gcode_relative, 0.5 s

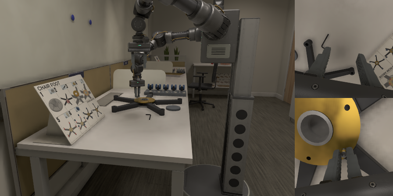R 589 -153 65, 0 0 -100, 80 60 0, 12. L 450 280 332, 0 0 -100, 89 46 0, 50. Base. Camera 142 1365 429, 23 -94 -24, -97 -23 0

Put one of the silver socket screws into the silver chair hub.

T1 G91 G1 X0.5 Y0.1 Z-5.4 A0.0 B0.0 C0.0 S0.1
